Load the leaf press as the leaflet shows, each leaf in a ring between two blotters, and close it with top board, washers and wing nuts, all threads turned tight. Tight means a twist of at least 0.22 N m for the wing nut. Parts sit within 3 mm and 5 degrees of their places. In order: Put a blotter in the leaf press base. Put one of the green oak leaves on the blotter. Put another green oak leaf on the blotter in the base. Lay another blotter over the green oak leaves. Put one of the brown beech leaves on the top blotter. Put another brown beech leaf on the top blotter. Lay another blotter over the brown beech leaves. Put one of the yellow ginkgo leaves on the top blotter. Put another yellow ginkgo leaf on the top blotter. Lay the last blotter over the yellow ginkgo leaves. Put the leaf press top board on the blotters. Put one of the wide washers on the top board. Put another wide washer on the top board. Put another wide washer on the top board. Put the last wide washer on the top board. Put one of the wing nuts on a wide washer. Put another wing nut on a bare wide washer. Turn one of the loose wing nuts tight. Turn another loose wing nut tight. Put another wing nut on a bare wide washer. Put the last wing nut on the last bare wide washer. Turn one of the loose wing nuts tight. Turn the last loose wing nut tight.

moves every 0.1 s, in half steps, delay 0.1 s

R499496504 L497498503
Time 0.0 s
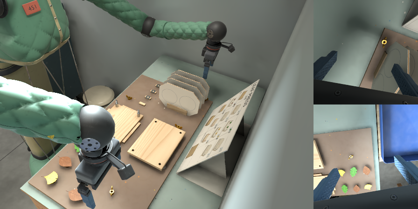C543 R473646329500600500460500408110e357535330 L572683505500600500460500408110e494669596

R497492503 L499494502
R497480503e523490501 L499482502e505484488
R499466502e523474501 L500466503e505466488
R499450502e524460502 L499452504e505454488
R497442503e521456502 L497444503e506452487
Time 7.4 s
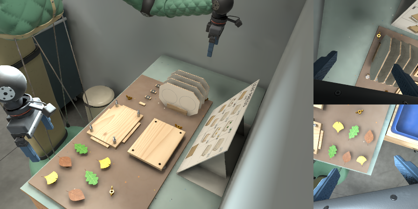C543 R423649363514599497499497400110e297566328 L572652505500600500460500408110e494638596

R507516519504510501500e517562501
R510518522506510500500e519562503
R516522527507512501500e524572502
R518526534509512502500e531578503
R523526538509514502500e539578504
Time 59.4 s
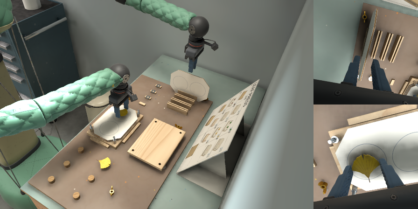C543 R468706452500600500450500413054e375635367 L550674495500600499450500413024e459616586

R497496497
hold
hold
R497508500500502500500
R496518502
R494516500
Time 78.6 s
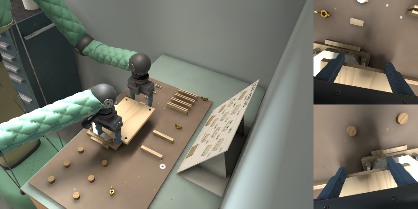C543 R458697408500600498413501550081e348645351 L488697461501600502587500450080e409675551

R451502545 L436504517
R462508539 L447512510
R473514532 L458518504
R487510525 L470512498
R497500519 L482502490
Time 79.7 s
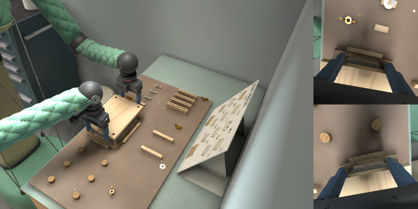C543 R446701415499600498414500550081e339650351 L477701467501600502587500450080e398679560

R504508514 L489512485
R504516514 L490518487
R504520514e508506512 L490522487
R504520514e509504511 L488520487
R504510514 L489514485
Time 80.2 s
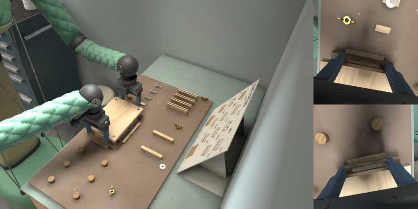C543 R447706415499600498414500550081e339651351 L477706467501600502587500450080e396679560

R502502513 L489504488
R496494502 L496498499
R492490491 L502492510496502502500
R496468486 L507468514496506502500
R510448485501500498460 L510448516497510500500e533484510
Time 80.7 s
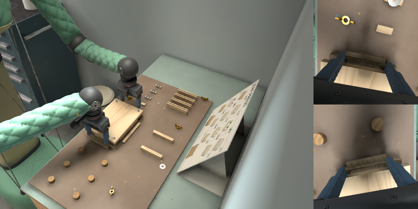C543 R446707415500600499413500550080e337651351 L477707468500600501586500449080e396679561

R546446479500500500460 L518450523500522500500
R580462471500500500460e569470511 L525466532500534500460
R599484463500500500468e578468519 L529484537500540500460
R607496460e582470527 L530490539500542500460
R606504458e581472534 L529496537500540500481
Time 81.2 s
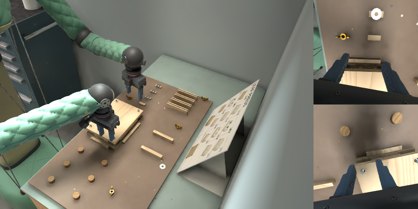C543 R460698409500600500413500550040e348645351 L482698475500600500573500432055e404674570

R606504458e584470540 L526498538500540500500
R601506457e585466545 L524502536500540500500
R601506457e588462551 L527502536500540500500
R601508457e591458556 L527504536500540500500
R602510460e594456566 L527506536500540500500
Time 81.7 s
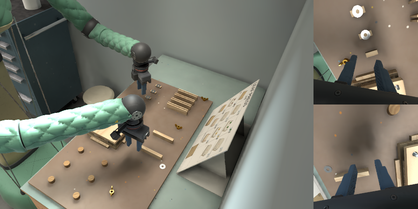C543 R491700397499600500414499550036e371635363 L491699485500600500541500409036e414663584

R595514462e594454574 L527506536500542500500
R582518468e589454578 L529504537500540500500
R562526474 L527506539500540500500
R538530483 L527508536498540499500
R515518489 L526510535498540499500
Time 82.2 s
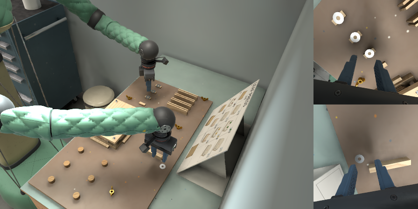C543 R512706390499600500413499550036e387627375 L498702494500600500509500400036e418656592

R501504496 L524516533500538500500
L519522527500532500500
L513526519500522500500
R496498499500502500500 L505518510
R497498500 L500506503500504500500
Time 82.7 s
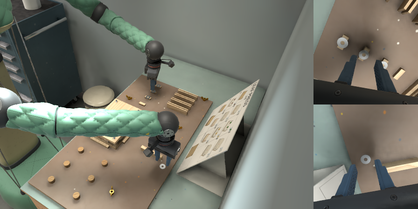C543 R514708388500600500413500550036e389626378 L504707501500600500479500402036e422650598

R497496500500500500500 L497498500
L497496500
hold
hold
hold
L497496497
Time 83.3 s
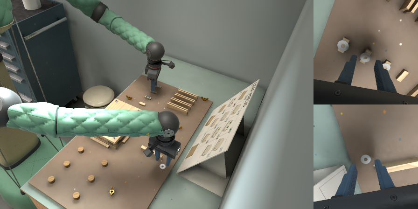C543 R514708388500600500414500550036e389626378 L505709502500600500477500403036e422650599

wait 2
L497496500
hold
R496506499
R496524499
R496538502
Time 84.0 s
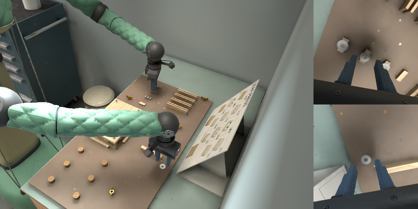C543 R514711388500600500414500551036e390627380 L504708502500600500477500403036e422650599

R496540502
R496528502 L497496500500504500500
R496512499 L497496500500510500500
R496500499 L496498499500520500500
L494500500501528498500
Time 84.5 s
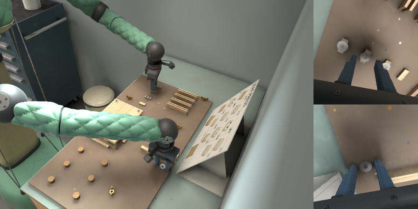C543 R514717388500600500414500550036e391628384 L504708502500600500472500404036e422650599

R496500499500500500482 L496504502501530498500
L497508500500530500500
L497518500500524500500
L498526499500512500500
L497528500500504500500
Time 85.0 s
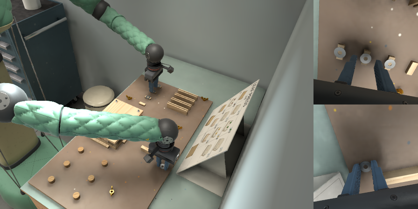C543 R514717388500600500414500550022e391627384 L504712502500600500451500413036e424647600

L497516500
R494500500500500500495
L497496497
L497496497500500500482
hold
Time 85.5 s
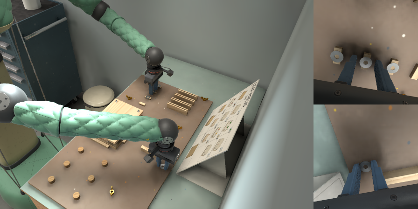C543 R514717388500600500414500550022e391627384 L504716502500600500450500413036e423648600

hold
hold
R494496500 L497492500
R493476502 L497472497500502500493
R488450505500498500500 L495450490500504500504
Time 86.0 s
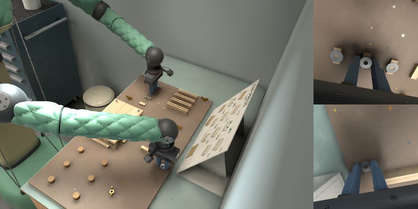C543 R514717389500600500414500550022e390628383 L504714502500600500449500414023e424648600

R467428514501494498500e478498458 L486434467500512500500
R440428528501488498500e459510440 L475434442500520500500
R418442538502484501500 L468442423500526500500
R407460548502480501500 L466454411500530500500
R406474549502480501500 L466464411500532500500
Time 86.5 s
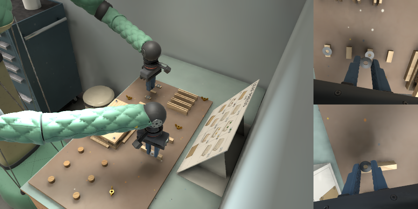C543 R501702395501600500409501542022e379631368 L499701490500600500437500422023e428646596

R405478551502478501500e449524465 L467466409500534500500
R401478552500478503500e453518466 L467468406500534500500
R402478551500478503500e455516470 L465468408500532500500
R402480551502480501500e454518474 L466472411500530500500
R403478549502480501500e457514477 L469476422500528500500
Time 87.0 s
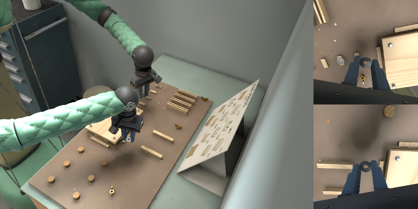C543 R477697408501600500403501524022e363638356 L491693466500600500417500444023e435649581

R401480550502478501500e460514479 L475486437500522500500
R402480551500478503500e461512481 L482494453498516499500
R405480551499480502500e466510484 L488500477
R406482552500480500500e466510484
R410484547502480501500e468508486 L497498500499502502500
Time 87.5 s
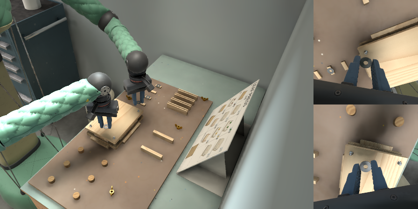C543 R453692420501600500400501506022e350641349 L487691453500600500410500457023e439650570

R418488541502482501500e474508491
R432494534502486501500e478508495 L498496499500500500500
R448502524500490500500
R471502512499494502500
hold
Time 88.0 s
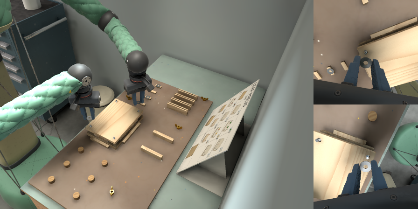C543 R436691429501600500400501494022e342644346 L487691453500600500410500457023e439650570

hold
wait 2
L496496499
hold
L496498499
hold
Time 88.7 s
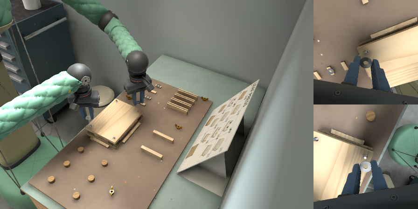C543 R436691429500600500400500493022e342644346 L487691453500600500410500457023e439650570

hold
L497496500
hold
R497512500 L497510500
R499536502 L497536500
R499550502 L496550499
R497544500501500498500 L496542499
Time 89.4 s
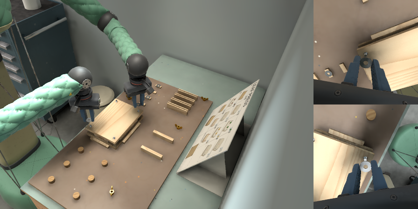C543 R436696429500600500400500493022e341645347 L487697454500600500410499457023e438651570

R497532500 L497530500
R497524500e503502505 L497524500
R498518499 L497518500
L497508500
R497502500500500500512 L497504500500500500511
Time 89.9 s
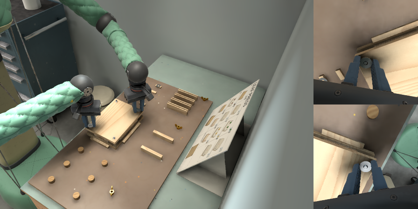C543 R436704429500600500400500493022e340647348 L487704454500600500410500457023e436653570

hold
hold
hold
R500484503500498500500 L499484504
R508462509500494500500 L501460511500498500500
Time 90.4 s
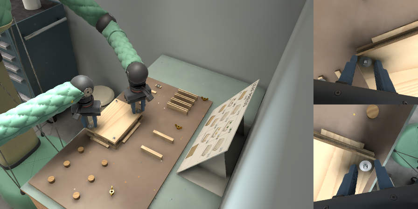C543 R436704430500600500400500493034e340647348 L487704454500600500410500457034e436653570

R528452529500486500500 L506448534500492500500
R553464555500476500503 L513450566500486500500
R572482576500466500500e598482554 L519464595500480500500
R578494581500464500500e602478562 L523474606500478500500
R581500581500462500500e598478570 L523484609500476500500
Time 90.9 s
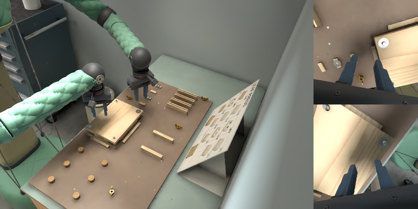C543 R448697442500600500404500474037e353645355 L490694469500600499415500447034e436649580

R578504579501462498500e590480576 L523486606500476500500
R578504579501462498500e588478579 L522484605503478500500
R576504577501464498500e588476585 L520484606503478500500
R578504579501464498500e584474589 L520486606500478500500
R579504580500462497500e581470597 L522486607500476500500
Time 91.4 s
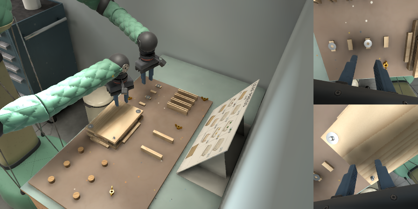C543 R469699462499600500417500444037e375639373 L496691496500600500427500431034e430641602

R578504581500462497500e578468603 L522486607500476500500
R572504576500466500500e570468603 L521488602500478500500
R570508572501468498500e563470605 L521488599501480498500
R568508568501468498500 L521488593501480498500
R554516556500472497500 L515494578500482500500
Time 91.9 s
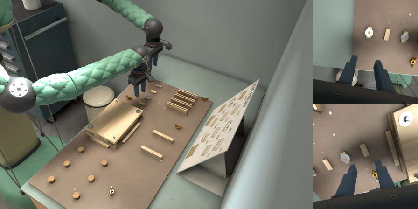C543 R489702483499600500439500421037e393631397 L503689523500600500442500418034e424629621

R539522541500480497500 L509502560500486500500
R522522521501488498500 L506504539502492501500
L501502517
R498500499
hold
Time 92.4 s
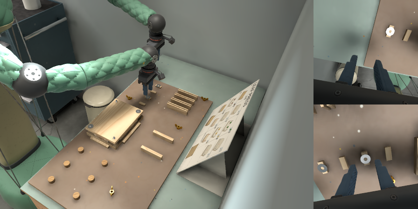C543 R497706490500600501450500413037e399628411 L505690535499600500450500414034e421623628

hold
R497514503
R497534503
R497542500498500499500
R497536497 L497496500
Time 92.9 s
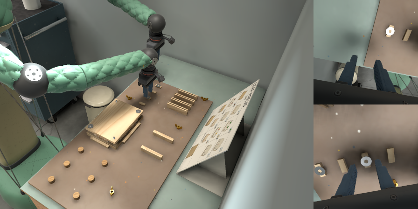C543 R497711491500600500450500413037e399630413 L505690535499600500450500414034e421623628

R497520497
R497508497
hold
hold
R497496500500500500481
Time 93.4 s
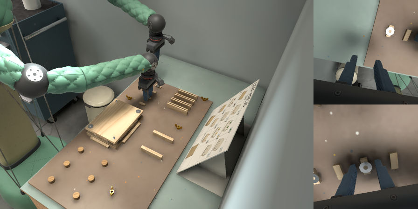C543 R497716490500600500450500413037e398632415 L505690534499600500449500414034e421623628

hold
hold
hold
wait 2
R496492499500500500493 L498498496
R494470495500500500504e512484502 L501504480
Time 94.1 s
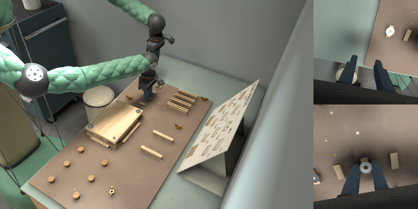C543 R497716490500600500450500413023e398631416 L505690535499600500449500414034e421623628

R492446485500498500500 L507514461
R481434455500490500500 L513526438
R465442426502484501500 L518534426
R456454403502480501500e479488401 L514542425500500497500
R452464396500478500500e476486401 L512544437
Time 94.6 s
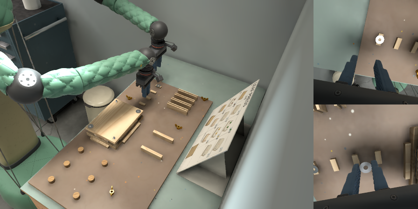C543 R494705482500600500455500411023e396629401 L508696523499600500449500414034e424632617

R450472395500476500500e469490406 L507544461
R450476398499476502500e466490411 L503540481
R452476399499476502500e464486415 L500522497
R452476396499476502500e463482414
R450478395502476501500e457480414
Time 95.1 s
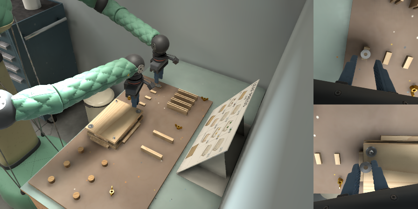C543 R482698456501600500474500403023e387626373 L511706514500600500450500414034e425640608

R452478396502478501500e456478419
R453476395500478500500
R452478399499478502500
R457480406499478502500
R460484414500480500500
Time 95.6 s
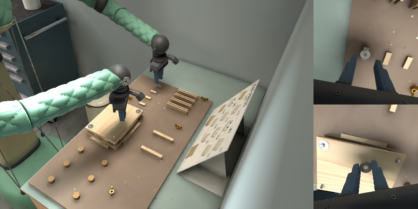C543 R470692430501600500494500400023e373620350 L511706514500600500449500414034e425640608

R466492429500484500500e466482456
R473500448500488500500e479486472
R486502470
hold
hold
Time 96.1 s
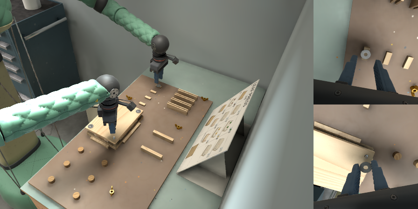C543 R463691413501600500507500400023e363616338 L511706514500600500450500414034e425640608

hold
hold
hold
R497522497 L497514500
R497548497 L497534500
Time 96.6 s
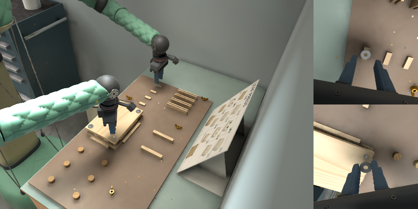C543 R464692413501600500507500400023e363616338 L511706514500600500449500414034e425640608

R496554499 L497544500
R499536502500500500500 L498536499
R499526502 L498522499
R497522500 L496508499500500500484
R496512499
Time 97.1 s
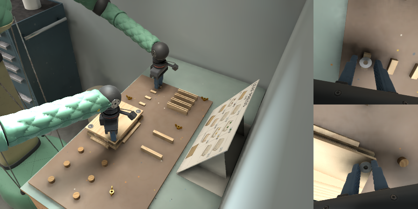C543 R464704414500600500507500400023e363621341 L511716514500600500450500414033e424643606

R496504499500500500511
hold
hold
L498496499500500500493
R497494497 L498496499500500500504
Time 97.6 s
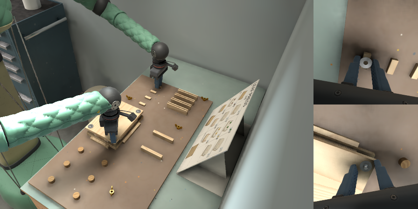C543 R463704413500600500507500400034e363622341 L511716514500600500450500414023e424643606

R498476493500494500500
R499458483500488500500
R500458469500476500500e509466484
R498474459500466500497 L497492500
R500486453500462500500 L494472498
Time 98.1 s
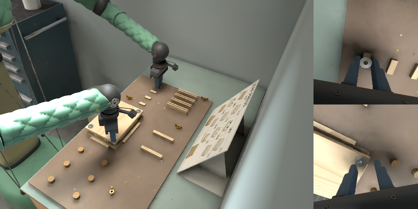C543 R464698409500600500520500402034e362618338 L511715514500600500450500414023e424643606

R499492452500460500500 L486448491500502500500
R500496450501460498500 L465436473500510500500
R500498450501460498500 L443438452500518500500
R500502450500460500500 L428450439500524500500
R500502450500460500500 L421458433500526500500
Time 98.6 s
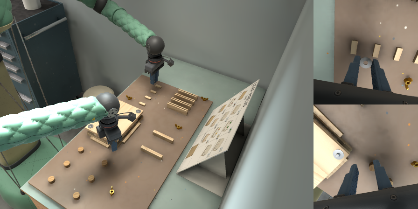C543 R464697397500600500553500415031e359612332 L503703507500600500442500418023e425641608

R500502450500462500500e505482494 L417470430502526501500
R500502450500460500500 L416472429502528501500
R502502452498460499500 L416472429500528500500
R500504453498460499500 L419472432500526500500
R500502453500460500500 L417472430500526500500
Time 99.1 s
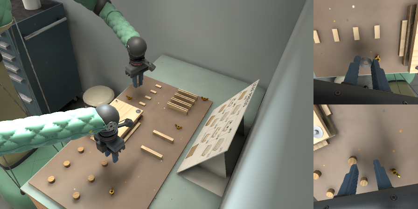C543 R465699384500600500579500439031e357607328 L483696489501600500424501434023e426643604

R500502450500460500500 L417474430499528502500
R499504449500460500500 L421476433499526502500
R500504450500460500500 L430482441500522500500
R500504453500462500500 L443490452500518500500
R502506452500462500500e506490500 L456498465500514500500
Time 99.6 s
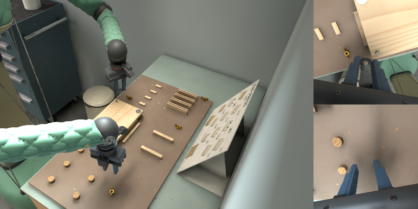C543 R466701372499600500596501470031e355604326 L464691473501600500412501452023e427648594

R499510452498460499500 L473500480
R500512453498462499500
R498516462500470500500
R499518473500480500500
R498514487500488500500
